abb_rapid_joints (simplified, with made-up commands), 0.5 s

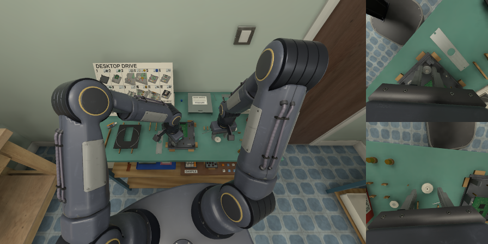R joints -8 31 -30 121 -9 25 -5, 371 -301 46, 0 0 -100, 8 100 0, 54. L joints -28 59 10 96 -37 44 1, 409 -66 37, 0 0 -100, 90 43 0, 22. Torso joints 541. Base. Head -15 54. Camera 44 -20 724, 56 -15 -81, -26 -97 0
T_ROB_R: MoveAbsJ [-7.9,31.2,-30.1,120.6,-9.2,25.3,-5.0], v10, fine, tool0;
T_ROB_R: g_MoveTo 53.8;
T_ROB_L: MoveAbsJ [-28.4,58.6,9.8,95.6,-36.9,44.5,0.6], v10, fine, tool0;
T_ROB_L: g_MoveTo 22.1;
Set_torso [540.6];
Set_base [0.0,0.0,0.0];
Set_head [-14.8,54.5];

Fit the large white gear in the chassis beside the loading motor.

T_ROB_R: MoveAbsJ [-7.4,31.9,-29.7,120.2,-8.9,25.6,-5.2], v10, fine, tool0;
T_ROB_R: g_MoveTo 40.8;
T_ROB_L: MoveAbsJ [-28.4,58.9,9.6,95.6,-37.1,44.1,0.7], v10, fine, tool0;
T_ROB_L: g_MoveTo 0.3;
